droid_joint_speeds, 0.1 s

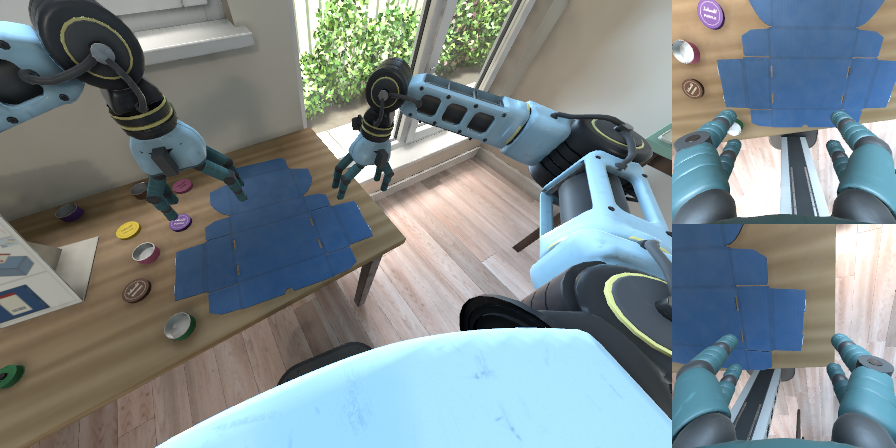R joints 83 58 -77 107 -86 92 -41, 462 -216 143, 0 14 -99, 1 -99 -14, 98, tips 19 -57 131, 19 58 132, -19 58 132, -19 -58 132. L joints 109 34 -91 100 -72 96 -23, 447 96 240, 0 -1 -100, 0 -100 1, 98, tips 19 57 131, 19 -58 131, -19 -58 131, -19 58 131. Torso joints 587. Base. Head -20 55. Camera 121 -27 536, 53 -20 -82, -35 -94 0

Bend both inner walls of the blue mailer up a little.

[-0.17, 0.03, -0.08, 0.00, -0.13, -0.19, -0.01, 0.28, 0.000, 0.046, 0.000, 0.000, -0.043, 0.001, 0.000, -0.039, 0.001, 0.000, 0.043, 0.001, -0.21, 0.49, -0.09, 0.24, -0.20, -0.19, -0.28, 0.28, 0.000, -0.041, 0.000, 0.000, 0.038, 0.001, 0.000, 0.038, 0.001, 0.000, -0.039, 0.001, 0.000, 0.000, 0.000, 0.00, 0.00, 0.00]
